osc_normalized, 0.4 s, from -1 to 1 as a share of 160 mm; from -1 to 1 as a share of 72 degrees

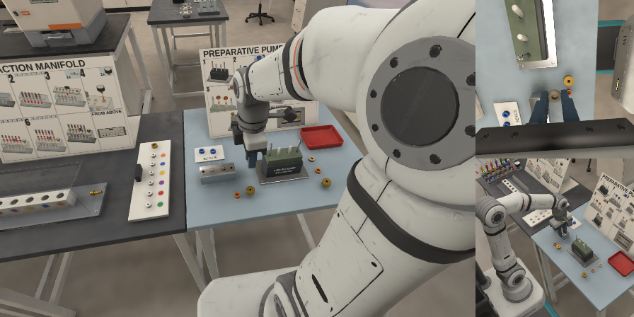R 405 48 965, 0 -2 -100, -100 -4 0, 20. Camera 2 139 1423, 67 -9 -74, -14 -99 0

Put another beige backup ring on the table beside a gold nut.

[-0.176, 0.363, -0.363, 0.000, 0.000, 0.000, 0.71]
